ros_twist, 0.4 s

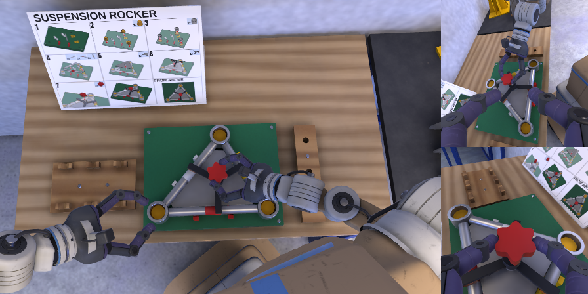R 333 -153 153, 71 40 -58, 49 -87 0, 39, tips 0 -27 146, 0 29 146. L 315 32 383, -15 -76 -63, -89 39 -26, 32, tips 0 25 146, 0 -24 147. Base. Camera 152 -15 1159, 22 -17 -96, -62 -78 0

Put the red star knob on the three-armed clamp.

right_twist: {linear: {x: -0.005, y: 0.007, z: 0.000}, angular: {x: 0.00, y: 0.00, z: 0.02}}
right_gripper: {position: 0.024}
right_thumb: {thumb_x: 0.000, thumb_y: 0.000, thumb_z: 0.000}
right_index: {index_x: 0.000, index_y: 0.000, index_z: 0.000}
left_twist: {linear: {x: 0.001, y: 0.000, z: 0.000}, angular: {x: 0.00, y: 0.00, z: 0.00}}
left_gripper: {position: 0.032}
left_thumb: {thumb_x: 0.000, thumb_y: 0.000, thumb_z: 0.000}
left_index: {index_x: 0.000, index_y: 0.000, index_z: 0.000}
cmd_vel: {linear: {x: 0.000, y: 0.000}, angular: {z: 0.000}}
